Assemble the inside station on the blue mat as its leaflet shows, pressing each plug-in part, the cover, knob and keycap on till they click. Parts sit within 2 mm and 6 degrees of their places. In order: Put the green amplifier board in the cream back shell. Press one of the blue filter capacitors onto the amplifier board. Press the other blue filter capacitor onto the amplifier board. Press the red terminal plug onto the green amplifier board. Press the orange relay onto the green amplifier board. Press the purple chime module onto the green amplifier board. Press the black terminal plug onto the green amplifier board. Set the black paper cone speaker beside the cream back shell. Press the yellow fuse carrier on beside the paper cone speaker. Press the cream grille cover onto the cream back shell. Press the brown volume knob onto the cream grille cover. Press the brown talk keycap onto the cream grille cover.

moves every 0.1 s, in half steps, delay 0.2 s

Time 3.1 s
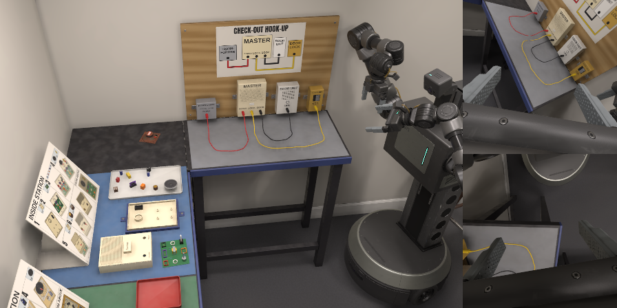C539 R658791690500600500538500407110e650735753 L639767630429544556547471583110e701760537

hold
R500498500 L500498500
R500492500e500492500 L500492500e500492500
R500484500e500484500 L500484500e500484500
R500474500e498474501 L500474500e500474500
R500468500e498468501 L500468500e500468500
R500460500e500460500 L500460500e500460500
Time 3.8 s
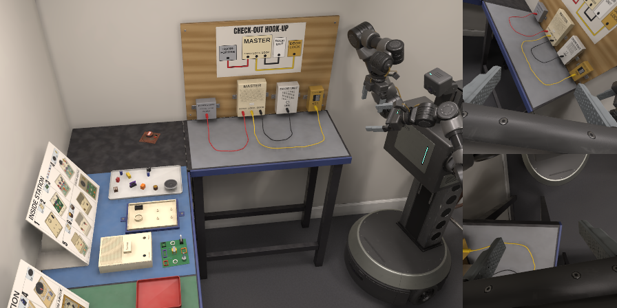C539 R658789690500600500538500407110e650733753 L639765630429544556547471583110e701759537

R500454500e502454499 L500454500e501454502
R500446500e508450498 L501446502e501450502
R503444501e512448500 L503444501e502450503
R503450501e504452500 L503450501e501454502
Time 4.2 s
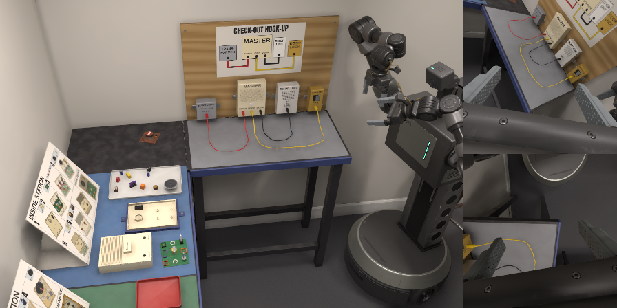C539 R658780690500600500538500407110e651723753 L639756630429544556547471583110e701748537

R500454500e503454501 L500454500e500456500
R497456499e503456501 L497456499e500456500
R500458500e500458500 L498458501e500458500
R500456500e500456500 L500456500e500458500
